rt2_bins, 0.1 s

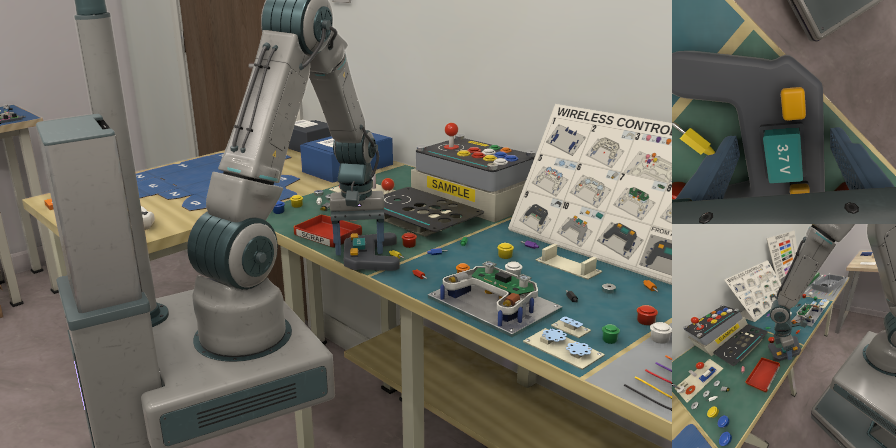R 399 233 22, 0 0 -100, -89 45 0, 78. Base. Camera -228 -1049 649, 38 85 -37, 90 -43 -5

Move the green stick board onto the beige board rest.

0 128 128 130 128 128 128 75 128 128 128
